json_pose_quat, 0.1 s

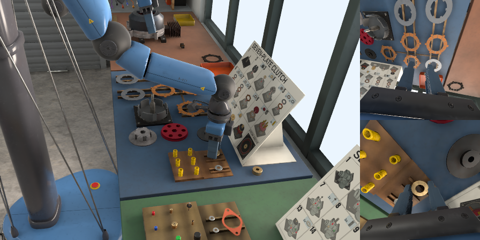R 534 -277 25, 0 0 -100, 45 90 0, 36. L 369 222 234, 22 -19 -96, 11 98 -17, 28. Base. Camera 295 -1065 697, 13 81 -57, 99 -13 4
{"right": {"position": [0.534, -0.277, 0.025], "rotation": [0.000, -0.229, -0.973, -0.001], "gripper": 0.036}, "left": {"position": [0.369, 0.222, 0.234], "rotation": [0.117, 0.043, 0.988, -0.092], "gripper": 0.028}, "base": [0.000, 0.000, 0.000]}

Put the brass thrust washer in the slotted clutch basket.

{"right": {"position": [0.519, -0.254, 0.039], "gripper": 0.000}}
